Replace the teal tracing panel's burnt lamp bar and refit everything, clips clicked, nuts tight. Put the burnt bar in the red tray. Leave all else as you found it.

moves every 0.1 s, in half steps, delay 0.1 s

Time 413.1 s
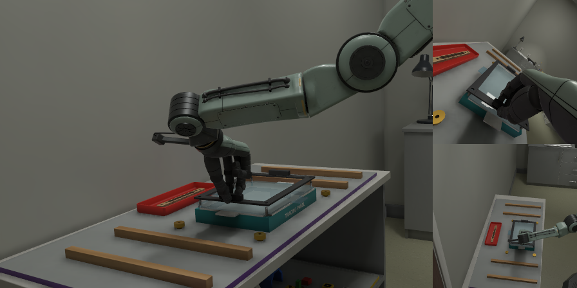C509 R505571523512598517553479582009t520542649i531570650m508570650r486552568e566502464

hold
hold
R499504498501498502500
R499508498t502518494
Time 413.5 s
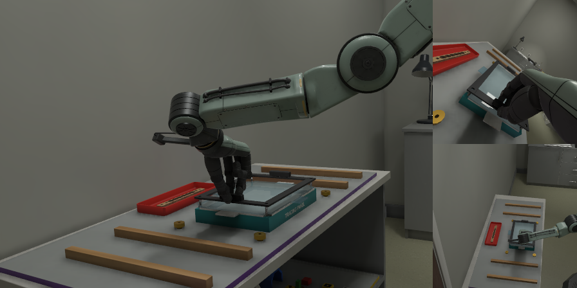C509 R505571523511598517553480582009t520542649i531570650m508570650r486552568e566502464

R502510499i498488495
R499510498t502517494
hold
Rt502519494i497487495m500489494
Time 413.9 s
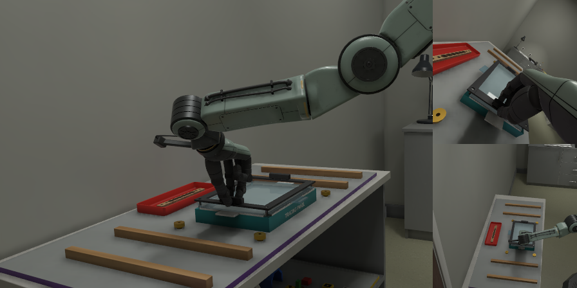C509 R505573523510598517553480583009t520542649i531570650m508570650r486552568e567503464

Rt503523492i497485494m500487493
Rt503526491i497484494m499486493
hold
R500506500
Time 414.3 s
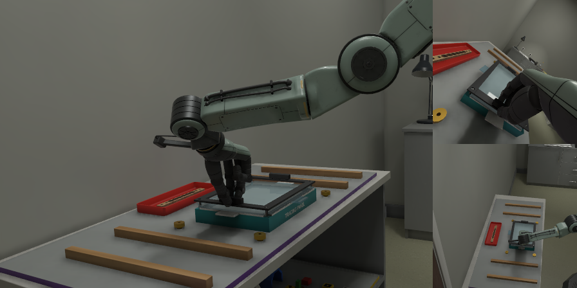C509 R505573523510598517553480583008t520542649i530570650m509570650r486552568e567503464

R502510499501500497500t503524491m499487493
R501510497t503523492i498485494
R499508498501500497500t503521493m499488494
R499506498t503520493i498486495
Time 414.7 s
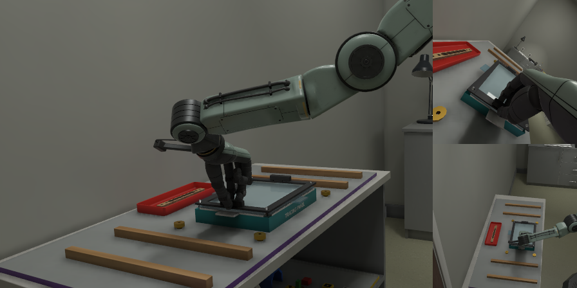C509 R505575523512598517552480583008t520542649i531570650m508570650r486552568e566502464

R499502498m499489494
Rt502519494i497487495
hold
Rt502518494
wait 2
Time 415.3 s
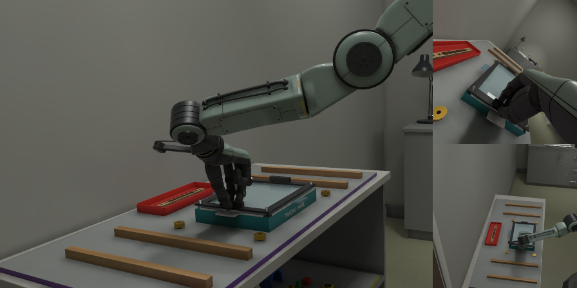C509 R505575523512598517552479583009t519542649i530570650m508570650r486552568e565501464

R499502498
Rt503520493
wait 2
R501504497t501510497i499493497m500494497
Rt500499500i500499500m500499500
Ri500501500m500501500
Rt500499500
Rt500499500i500501499m500501499
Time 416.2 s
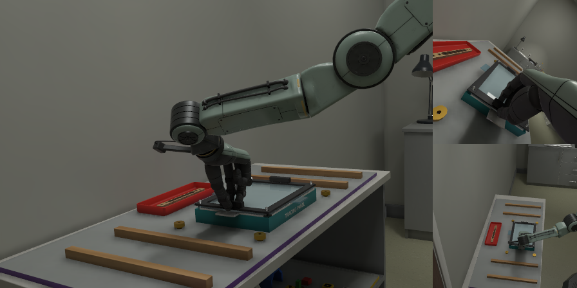C509 R505575523512598517552479583012t519541649i530572651m508572650r486552568e565500464

Ri500501500
Rt500494500i499505500m500505500r500500501
Rt500490500i500508500m500508500r500498505
R500502500t500486500i500509500m500510501r501497508
Rt500492500i501506500m500506500r501497508
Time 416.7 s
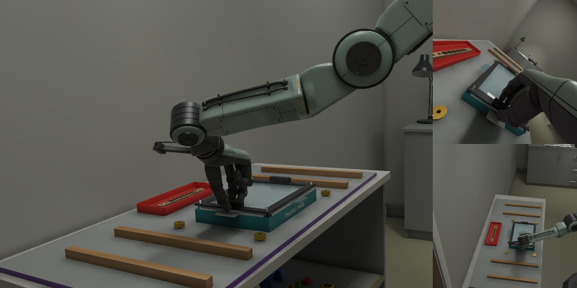C509 R505576523512598517552479583025t519534649i530578650m508578650r486550571e565500464

Rt500495500r500499506
Rr500500504
hold
hold
R499490498t500499500
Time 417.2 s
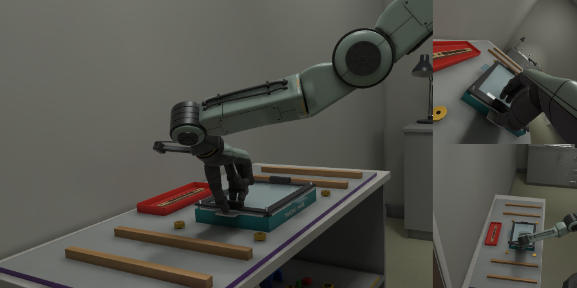C509 R505575524512598517552479583035t519529648i531582650m508583650r487549579e564500464

R501470497
R504464492491494499500t500501500
R508474485479482494500t500502500
R511486482470472491500
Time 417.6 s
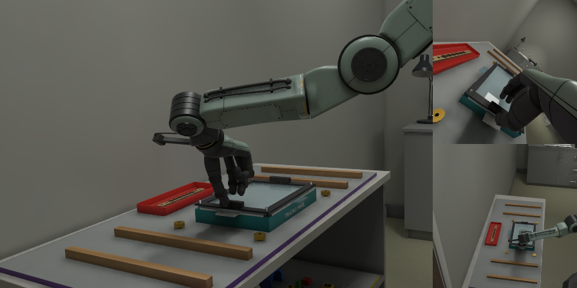C509 R505570523512598515551481584036t519528648i531582650m508583650r487549579e568504464

R512494477463464491500
R513498475460460492500
R514500472460456492500
R514500471462454493500
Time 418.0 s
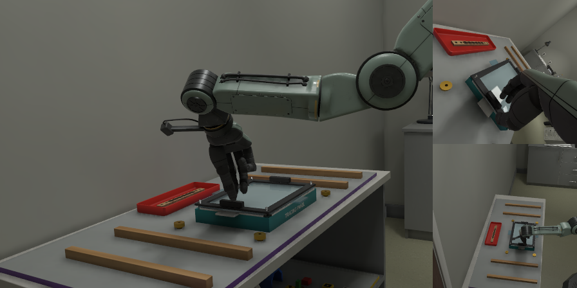C509 R508568517518598492526503596034t519530648i531582650m508583650r487549579e576511464

R514502471463452497500
R512502471466450500500
R514504471470448503500
R514502471473448507500
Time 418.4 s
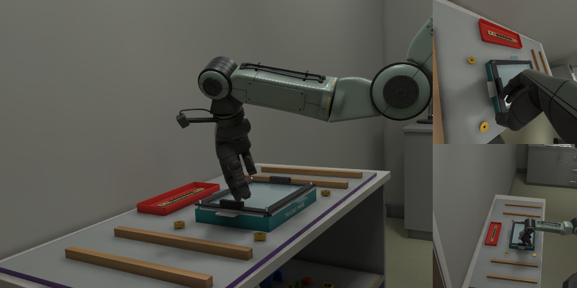C509 R511568510527593474490529595034t519530648i531582650m508583650r487549579e583516466

R514502472475446508500
R513502475478446511500
R511502476481444514500
R512502477485444517500
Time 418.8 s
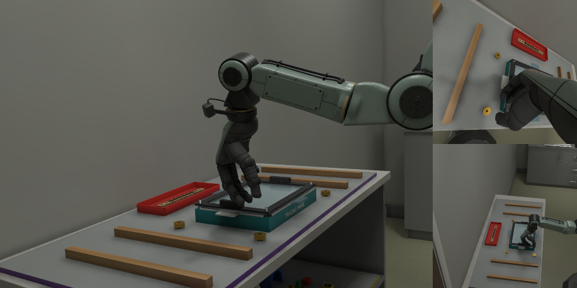C509 R515568504534589470452544576034t519530648i531582650m508583650r487549579e591520466

R512502477487446519500
R512502479490446522500
R510502480495446525500
R509506482500446525500
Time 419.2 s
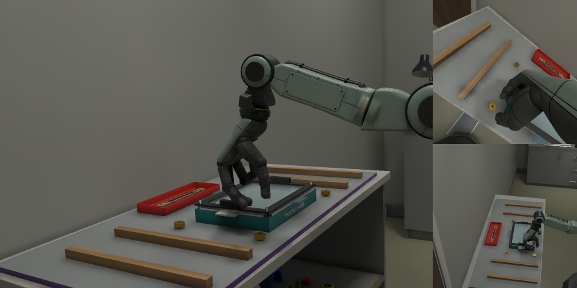C509 R517567500532592476419540543034t519530648i531582650m508583650r487549579e599525466

R509514482503448529500
R510524484505450530500
R508538487508450531500
R507548489510454532500
